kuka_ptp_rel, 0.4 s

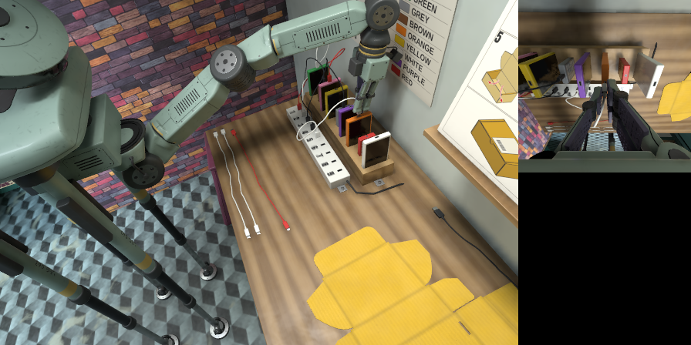R joints -13 117 111 37 54 108 -24, 849 -63 201, -17 0 -99, 1 -100 0, 7. Torso joints 596. Base. Camera 497 -696 798, 3 66 -75, 94 -28 -20

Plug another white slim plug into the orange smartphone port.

PTP_REL {A1 -0.76, A2 -0.43, A3 -0.11, A4 1.73, A5 0.00, A6 -1.21, A7 -0.66}
GRIP(6.5)
